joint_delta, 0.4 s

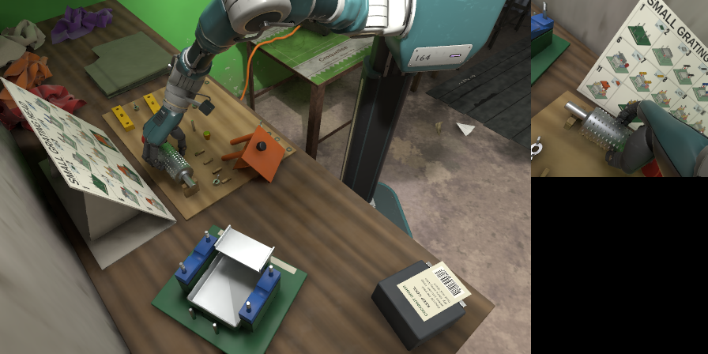R joints 127 42 109 110 124 51 59, 179 -642 868, 1 1 -100, 57 -82 0, 48, tips 15 15 124, 23 78 125, 6 78 125, -10 40 59, -21 40 53. Torso joints 666. Base. Camera 838 -438 1556, -64 4 -77, 8 100 -2

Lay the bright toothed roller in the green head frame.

R546389434513340482653485t503535490i498481496m500481494r499502498l500501497 B500500500
